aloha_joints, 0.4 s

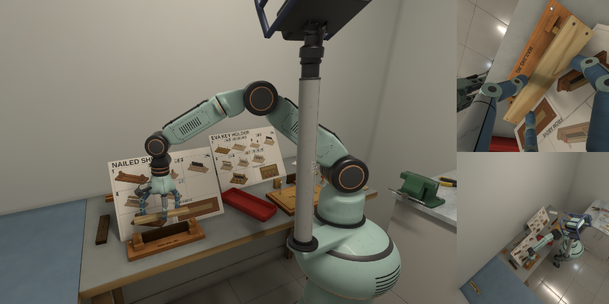R joints -65 42 76 -2 58 65, 235 561 130, -5 5 -100, 100 1 -4, 81, tips 0 -17 149, 59 28 147, -57 28 148. Torso joints 306. Base. Camera -523 678 634, 84 -41 -35, -44 -90 0
[-1.142, 0.733, 1.330, -0.032, 1.011, 1.143, 0.57, 0.000, -0.017, 0.149, 0.059, 0.028, 0.147, -0.057, 0.028, 0.148, 0.306, 0.000, 0.000, 0.000]

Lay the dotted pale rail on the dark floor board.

[-1.142, 0.733, 1.330, -0.032, 1.011, 1.143, 0.47, 0.000, -0.012, 0.147, 0.057, 0.025, 0.147, -0.055, 0.024, 0.148, 0.306, 0.000, -0.002, 0.000]
